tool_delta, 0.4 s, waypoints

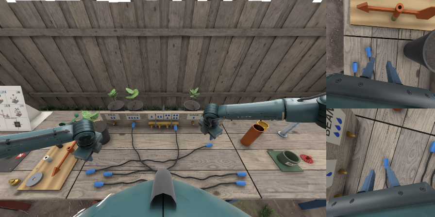R 254 513 357, 25 96 13, 48 0 -88, 33. L -336 511 245, -28 96 4, 17 0 99, 33. Base. Head 0 41. Camera 609, 0 66 75, 100 0 0

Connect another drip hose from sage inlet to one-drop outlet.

R510521525492500524500 L515452525512500463500 B500500500
